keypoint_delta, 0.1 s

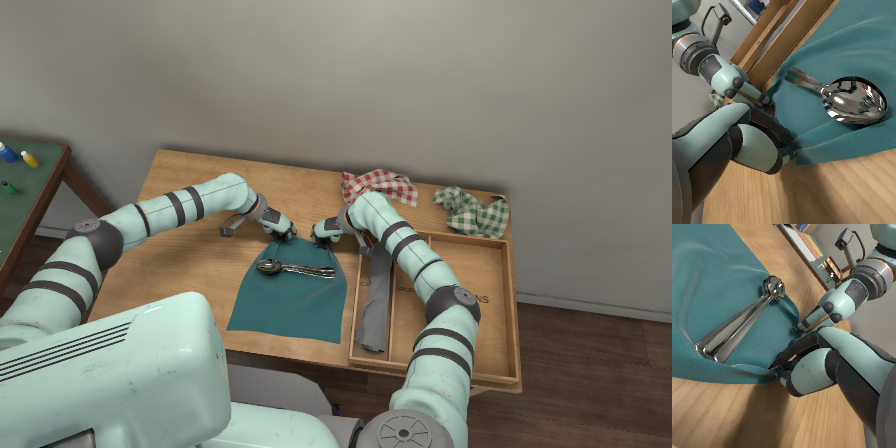R 8 971 458, -1 100 0, -99 -1 14, 0, tips 12 42 100, 20 45 104, 4 44 102. L -104 971 473, 0 100 0, -99 0 13, 0, tips 13 -38 101, 18 -47 104, 4 -47 103. Base. Camera 985, 3 88 47, 100 -3 0

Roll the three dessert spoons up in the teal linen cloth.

R500489496t504515492i497487494m500496499 L500490497500499499500499499t503482491i498514493m500505498
